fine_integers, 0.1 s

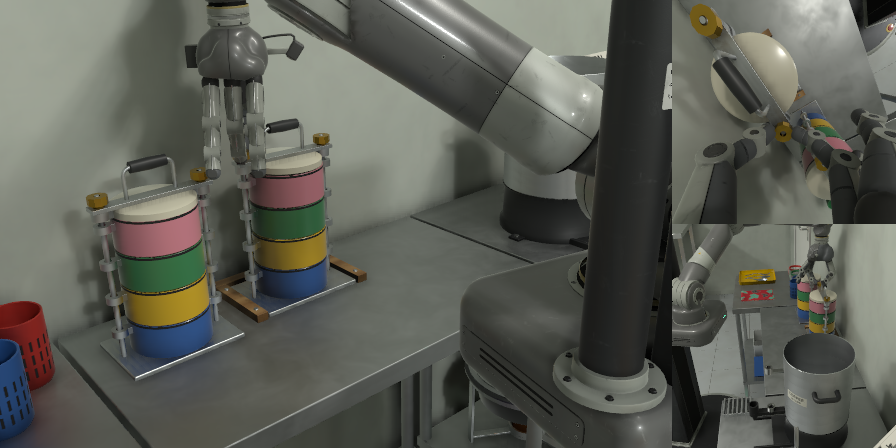R 577 274 261, 0 0 -100, -93 36 0, 19, tips 0 -23 175, 30 96 175, 0 19 178, -30 108 170. Camera -450 570 559, 85 -37 -38, -41 -91 -4
57748,27375,26148,-17748,25891,-12,1925,0,-2334,17549,3034,9553,17517,0,1921,17773,-3034,10802,17028

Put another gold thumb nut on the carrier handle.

57752,27476,26042,-17828,25832,23,455,0,-1147,17150,3034,9518,17533,0,86,17036,-3034,10881,16962
